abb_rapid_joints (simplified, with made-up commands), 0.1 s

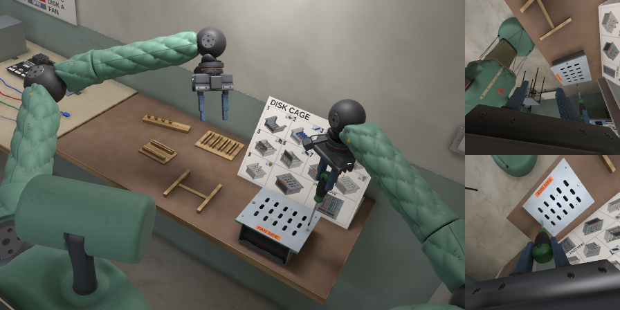R joints 116 47 -92 106 -69 101 -90, 705 -200 271, 0 0 -100, 48 88 0, 32. L joints 107 47 -80 99 137 -99 -66, 675 157 326, -34 -41 -85, 76 -65 0, 54. Torso joints 505. Base. Camera -243 -411 1034, 70 37 -61, 55 -82 13
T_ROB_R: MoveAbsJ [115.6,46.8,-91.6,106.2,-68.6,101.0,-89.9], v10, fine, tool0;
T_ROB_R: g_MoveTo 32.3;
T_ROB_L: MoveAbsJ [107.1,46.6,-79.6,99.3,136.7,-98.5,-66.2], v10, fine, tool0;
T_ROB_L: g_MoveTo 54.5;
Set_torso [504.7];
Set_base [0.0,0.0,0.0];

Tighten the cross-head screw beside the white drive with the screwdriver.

T_ROB_R: MoveAbsJ [115.5,46.8,-91.6,106.2,-68.6,101.0,-90.1], v10, fine, tool0;
T_ROB_R: g_MoveTo 0.3;
T_ROB_L: MoveAbsJ [107.1,46.5,-79.6,99.2,136.6,-98.5,-66.2], v20, fine, tool0;
Set_base [0.0,-0.1,0.0];
